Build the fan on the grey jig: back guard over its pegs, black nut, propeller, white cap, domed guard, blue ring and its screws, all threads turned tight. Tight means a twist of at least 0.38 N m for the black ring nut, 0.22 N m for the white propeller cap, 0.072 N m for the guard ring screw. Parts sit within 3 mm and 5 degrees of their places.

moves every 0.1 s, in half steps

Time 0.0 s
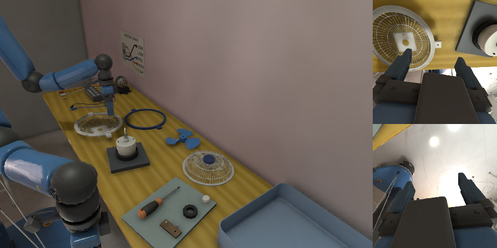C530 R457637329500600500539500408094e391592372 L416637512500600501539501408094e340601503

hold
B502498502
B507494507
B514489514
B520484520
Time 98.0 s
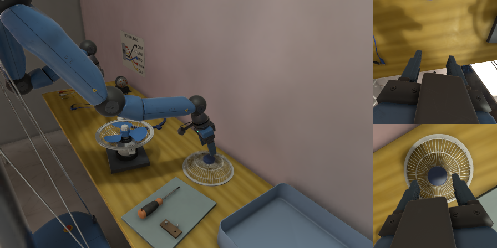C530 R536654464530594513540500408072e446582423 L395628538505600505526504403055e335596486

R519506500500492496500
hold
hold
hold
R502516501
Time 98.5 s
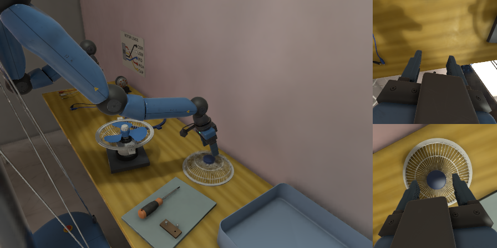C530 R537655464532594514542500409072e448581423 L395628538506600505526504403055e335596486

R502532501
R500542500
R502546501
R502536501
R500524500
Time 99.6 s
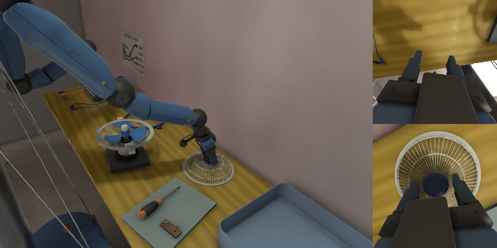C530 R537667464531594515542500409072e454576426 L395628538506600505526504403055e335596486

hold
hold
hold
hold
hold
hold
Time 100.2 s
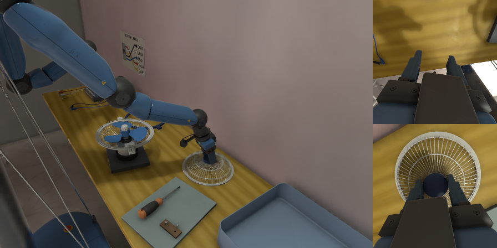C530 R537667464531594515542500409052e454576426 L395628538506600505526504403055e335596486

R497478501
R492456502
R475440503
R457430505500498500500
R440422506500496500500
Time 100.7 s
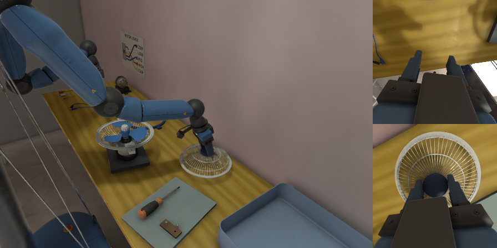C530 R532654465531594515543500410052e443584422 L395628538505600505526504403055e335596486

R428412508500496500500
R419406510500496500500
R414408511500494500500
R407418511499494502500
R397432512499494502500
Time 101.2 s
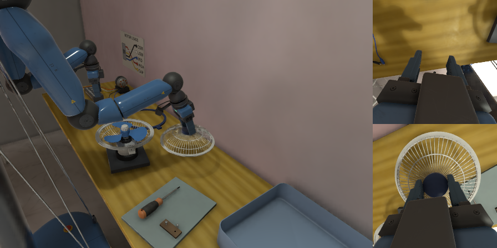C530 R509630467530594516547500412052e425592417 L395628538505600505526504403055e335596486

R388448515500492500500
R380462517500492500500
R376472516500494500500
R374480515502494501500
R376488516501492503500
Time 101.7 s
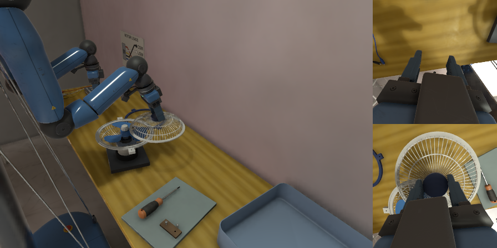C530 R476619471530594518552500415052e408596408 L395628538505600505526504403055e335596486

R376494516499492502500
R384500514500492500500
R395504511502492501500
R421514511
R454528507
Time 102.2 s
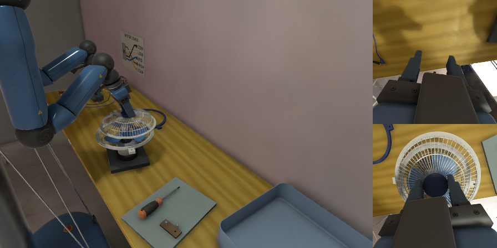C530 R447620474529594520557500418052e399596396 L395628538506600505526504403055e335596486

R477536503499498502500
R492538502
R499530502
hold
hold
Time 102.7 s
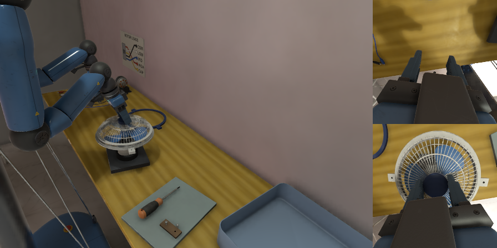C530 R444628475528594520558500418052e398596393 L395628538505600505526504403055e335596486

hold
hold
R500504500
R498510499
R498514499
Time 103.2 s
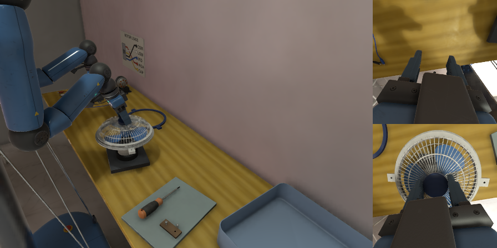C530 R444629475528594520558500418052e398596392 L395628538506600505526504403055e335596486

R500512500
hold
R498500499
hold
hold
R500500500500500500516
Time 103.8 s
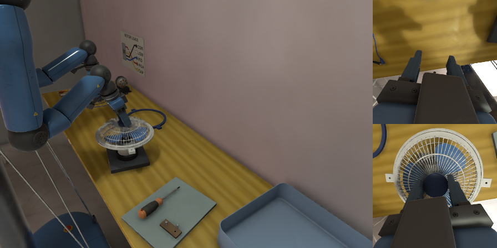C530 R444630475528594520558501418052e397596392 L395628538506600505526504403055e335596486

hold
hold
hold
R500500500
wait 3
R502484497 L508504514500508500485
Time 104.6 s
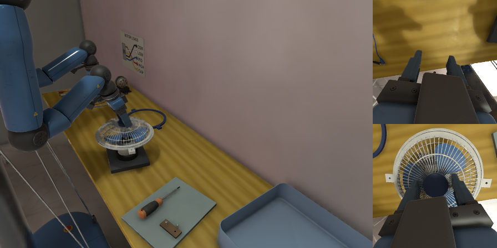C530 R444631475528594520558501418068e397596392 L395628538506600505526504403055e335596486

R506470490499498502500 L518508532500518500500
R519470476496494502500 L530514555499530502500
R533480457495492504500 L541520576500540504500
R550492432491488506500 L548522587500548504500
R564502413489486507500 L551522594501552503500
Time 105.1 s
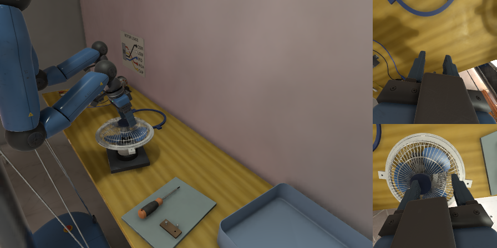C530 R451625465523596518563499422068e395596392 L404632555504600502494503400040e348595499

R571506402489484507500 L552522596501552503500
R573506399489482507500 L552524596501552503500
R574506397487482506500 L552524596501552503500
R574506397485484505500 L553524595502552504500
R574506397485484505500 L549522590502550504500
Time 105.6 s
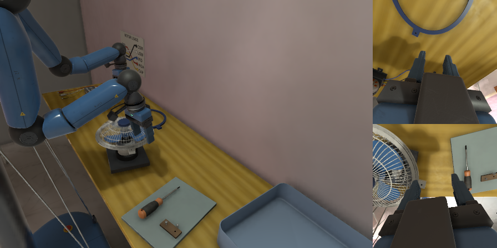C530 R471626437514598511575497434068e395596399 L418639582501600500446501416040e366585521

R574506397487482506500 L543518580501544503500
R571506402487482506500 L533512557502532501500
R564506410487486506500 L521508536502520501500
R548504431489490503500 L509504517
R531502456493492500500 L501500505501502498500
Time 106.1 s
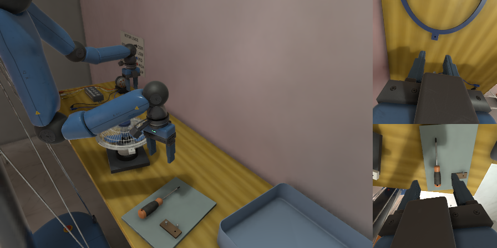C530 R489628413507600503584495446068e410596403 L426643596499600500426499433040e376573535

R515500479
R503498495497500501500
L498500499
hold
hold
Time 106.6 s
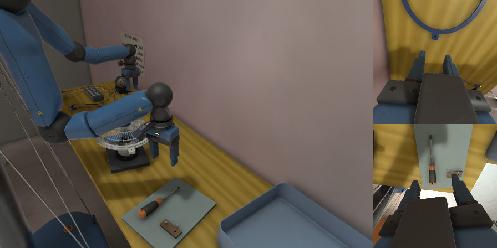C530 R491628410507600501585495448068e412596403 L426643596500600500425500433040e375574535

hold
L501498498
L503498499
hold
hold
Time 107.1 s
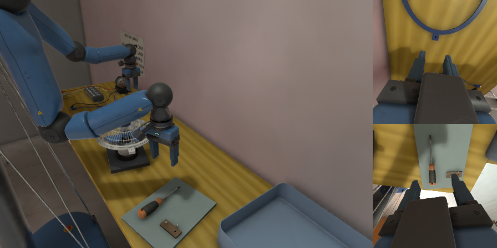C530 R491628410507600501585495448068e412596403 L426643596500600500426500433040e376573535

hold
R500504500 L500504500
R500516500e500516500 L500516500e500516500
R498530499e500534500 L500530500e498536499
R500542500e498542499 L498542499e498544499
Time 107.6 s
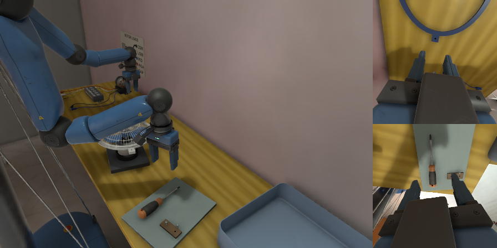C530 R491633410507600501585495448068e412600403 L426648596500600500426500433040e376577535

R502550501e496540500 L500550500e502540501
R500550500e496540500 L500550500e502538501
R498540499e498540499 L500540500e500540500
R498536499e500540500 L500536500e500540500
R500536500e500540500 L500536500e500540500
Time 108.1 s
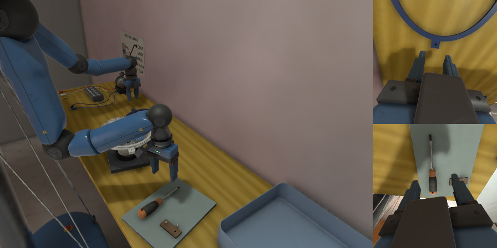C530 R491646410507600501585494448068e411611403 L426661596500600500426500433040e376588535

R500538500e500540500 L500538500e500540500
R500530500e503540499 L500530500e499542497
R500516500e504528500 L500516500e499532497
hold
hold
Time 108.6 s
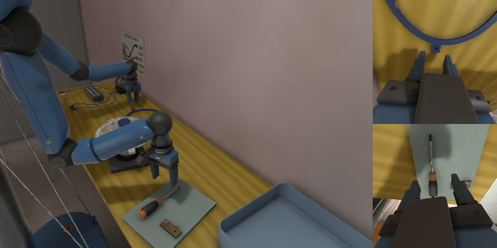C530 R491651410507600501585495448068e412619403 L427666596500600500426500433040e376597535

L498500499
hold
hold
L500510500
L498526499
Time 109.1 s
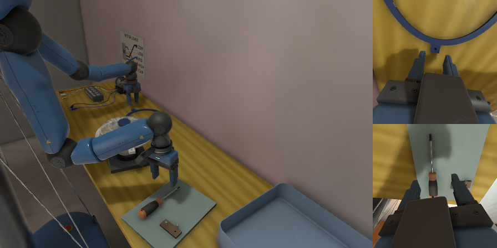C530 R491651410507600501585495448068e412619403 L426668596500600500426500433040e376596535

L497540498
L497546498
L497542501
L499532502
L500518500
